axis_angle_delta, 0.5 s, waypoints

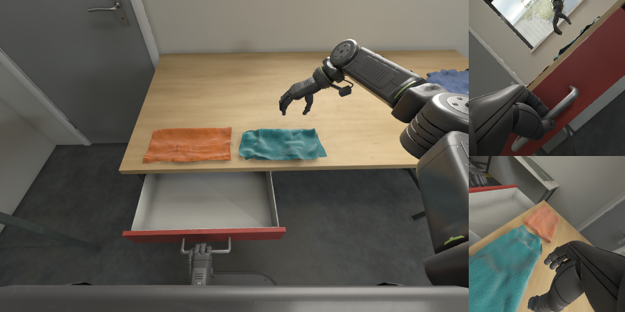R 626 -200 911, -1 1 -100, 4 100 0, 56, tips 12 5 104, 17 73 106, 3 74 105, -11 74 102, -23 75 92. L 232 78 714, 57 2 -82, -82 -1 -57, 0, tips 13 -37 103, 15 -48 105, 3 -45 105, -10 -50 102, -24 -51 92. Base. Head 0 54. Camera 129 -1 1359, 58 0 -82, 0 -100 0

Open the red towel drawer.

right position: -0.1 0.0 0.1; rotation: -0.16 -0.99 0.00 0.1; gripper: 5.6; thumb: 0.0 0.0 0.0; index: 0.0 0.0 0.0; middle: 0.0 0.0 0.0; ring: 0.0 0.0 0.0; little: 0.0 0.0 0.0
left position: -2.2 -0.1 0.3; rotation: -0.82 -0.08 0.57 0.6; thumb: 0.5 -2.8 -1.8; index: 0.1 1.9 -0.9; middle: 0.1 0.9 -0.5; ring: 0.1 0.5 -0.2; little: 0.1 0.5 -0.1
base: 0.0 0.0 0.0
